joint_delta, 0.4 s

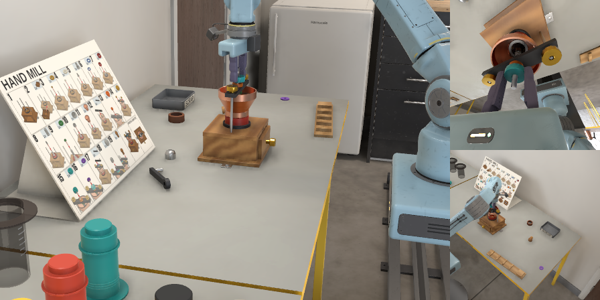R joints 46 44 72 98 -69 86 -155, 557 -17 956, -1 1 -100, -24 -97 0, 31. Torso joints 428. Base. Camera 230 1431 1312, 23 -91 -35, -97 -25 2

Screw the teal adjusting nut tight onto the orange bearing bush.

R473439417515595433778494 B500500500
